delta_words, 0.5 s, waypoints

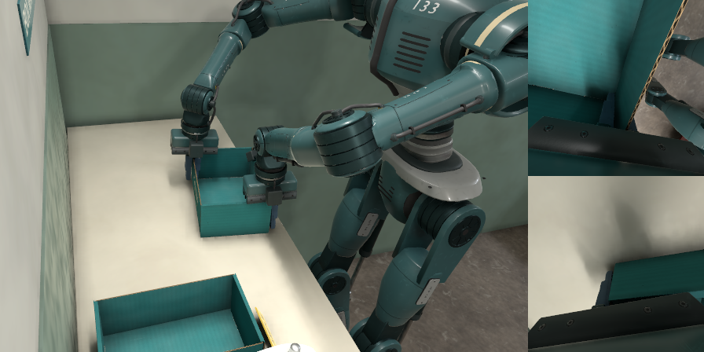R -129 669 1038, -6 100 2, 97 6 24, 7. L 65 677 871, 5 100 -3, 97 -4 24, 8. Base. Camera 694, 4 54 84, 100 -8 0

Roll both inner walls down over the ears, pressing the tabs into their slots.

R left 7 down 2 away 7 tipaway 1 ccw 1 tipleft 1 open 1 L right 1 down 1 tipright 1 open 1 B500500500
